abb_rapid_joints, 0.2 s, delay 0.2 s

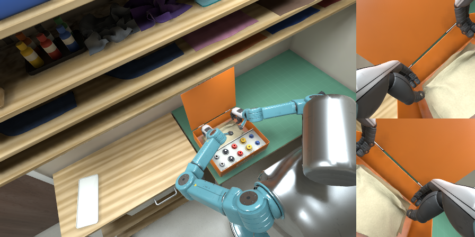R joints 55 27 -77 97 16 -73 74, 516 -92 91, 6 0 -100, 100 -1 6, 21, tips 15 29 124, 21 65 126, 4 65 125. L joints 54 30 -77 98 17 -72 73, 516 110 91, 5 0 -100, -100 0 -5, 21, tips 15 -29 124, 21 -65 125, 4 -65 125. Torso joints 367. Base. Camera 24 395 1178, 54 -15 -83, -48 -86 -16
T_ROB_R: MoveAbsJ [54.7,26.8,-77.4,96.7,15.9,-73.2,74.3], vmax, fine, tool0;
T_ROB_R: g_MoveTo 21.3;
T_ROB_R: Set_thumb [15.4,28.7,124.3];
T_ROB_R: Set_index [20.9,65.1,125.6];
T_ROB_R: Set_middle [3.8,65.0,124.9];
T_ROB_L: MoveAbsJ [54.4,29.8,-76.8,98.0,16.9,-71.8,72.9], vmax, fine, tool0;
T_ROB_L: g_MoveTo 20.9;
T_ROB_L: Set_thumb [15.3,-28.9,123.9];
T_ROB_L: Set_index [20.9,-64.6,125.2];
T_ROB_L: Set_middle [4.0,-64.9,125.0];
Set_torso [367.2];
Set_base [0.0,0.0,0.0];

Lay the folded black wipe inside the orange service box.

T_ROB_R: MoveAbsJ [55.5,27.7,-76.8,99.0,17.6,-74.9,73.1], vmax, fine, tool0;
T_ROB_R: g_MoveTo 32.3;
T_ROB_R: Set_thumb [15.4,22.2,124.3];
T_ROB_R: Set_index [20.9,70.6,125.6];
T_ROB_R: Set_middle [3.8,71.0,124.9];
T_ROB_L: MoveAbsJ [55.2,29.9,-76.1,99.8,18.2,-74.5,72.7], vmax, fine, tool0;
T_ROB_L: g_MoveTo 33.4;
T_ROB_L: Set_thumb [15.3,-21.9,123.9];
T_ROB_L: Set_index [20.9,-71.6,125.2];
T_ROB_L: Set_middle [4.0,-71.4,125.0];
Set_base [0.0,-0.1,0.0];
